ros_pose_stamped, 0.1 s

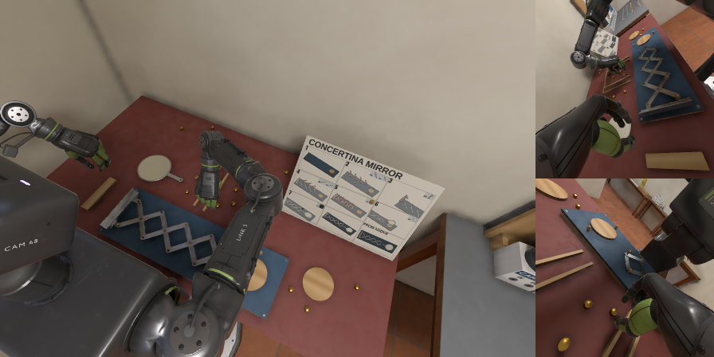R 397 -2 42, -3 -1 -100, -95 -32 3, 15, tips 15 26 125, 15 68 125, 6 43 75, -10 40 66, -22 39 59. L 294 360 159, 1 0 -100, -35 94 -1, 22, tips 15 -29 124, 24 -65 125, 6 -66 125, -10 -40 66, -22 -39 60. Base. Camera 77 -300 838, 52 18 -84, 41 -91 6
right_pose: {position: {x: 0.3971, y: -0.0023, z: 0.0415}, orientation: {x: 0.812, y: -0.584, z: -0.012, w: 0.013}}
right_gripper: {position: 0.0148}
right_thumb: {thumb_x: 0.0151, thumb_y: 0.0255, thumb_z: 0.1248}
right_index: {index_x: 0.0154, index_y: 0.0676, index_z: 0.1249}
right_middle: {middle_x: 0.0064, middle_y: 0.0432, middle_z: 0.0746}
right_ring: {ring_x: -0.0099, ring_y: 0.0400, ring_z: 0.0662}
right_little: {little_x: -0.0217, little_y: 0.0386, little_z: 0.0593}
left_pose: {position: {x: 0.2942, y: 0.3597, z: 0.1595}, orientation: {x: -0.176, y: 0.984, z: -0.003, w: 0.002}}
left_gripper: {position: 0.0215}
left_thumb: {thumb_x: 0.0154, thumb_y: -0.0286, thumb_z: 0.1245}
left_index: {index_x: 0.0241, index_y: -0.0648, index_z: 0.1252}
left_middle: {middle_x: 0.0060, middle_y: -0.0655, middle_z: 0.1249}
left_ring: {ring_x: -0.0102, ring_y: -0.0401, ring_z: 0.0661}
left_little: {little_x: -0.0215, little_y: -0.0386, little_z: 0.0597}
base: {forward: 0.0000, left: 0.0000, turn_left: 0.000}

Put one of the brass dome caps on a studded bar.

right_pose: {position: {x: 0.3975, y: -0.0020, z: 0.0285}, orientation: {x: 0.809, y: -0.587, z: -0.007, w: 0.010}}
right_thumb: {thumb_x: 0.0153, thumb_y: 0.0251, thumb_z: 0.1241}
right_index: {index_x: 0.0153, index_y: 0.0669, index_z: 0.1248}
right_middle: {middle_x: 0.0063, middle_y: 0.0438, middle_z: 0.0746}
right_ring: {ring_x: -0.0099, ring_y: 0.0401, ring_z: 0.0665}
right_little: {little_x: -0.0215, little_y: 0.0385, little_z: 0.0593}
left_pose: {position: {x: 0.2943, y: 0.3594, z: 0.1595}, orientation: {x: -0.176, y: 0.984, z: -0.002, w: 0.002}}
left_gripper: {position: 0.0216}
left_thumb: {thumb_x: 0.0155, thumb_y: -0.0282, thumb_z: 0.1243}
left_index: {index_x: 0.0241, index_y: -0.0649, index_z: 0.1251}
left_middle: {middle_x: 0.0060, middle_y: -0.0659, middle_z: 0.1247}
left_ring: {ring_x: -0.0103, ring_y: -0.0400, ring_z: 0.0660}
left_little: {little_x: -0.0213, little_y: -0.0386, little_z: 0.0598}
